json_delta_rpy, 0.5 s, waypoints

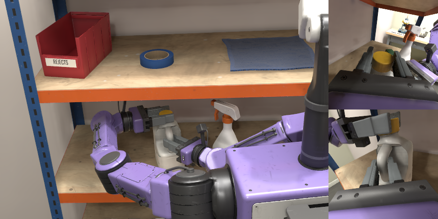R 613 246 974, 79 61 -5, 61 -79 -1, 25. L 661 247 1050, 16 -99 0, -99 -16 0, 47. Camera -707 340 1807, 88 -5 -47, -9 -99 -6

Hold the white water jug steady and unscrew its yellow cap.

{"right": {"position": {"x": 0.8, "y": 0.6, "z": -0.1}, "rotation": {"roll": -0.4, "pitch": -0.3, "yaw": 0.1}, "grip": 0.20}, "left": {"position": {"x": -0.2, "y": -0.7, "z": 0.5}, "rotation": {"roll": 0.0, "pitch": -0.1, "yaw": 3.5}, "grip": 0.39}}
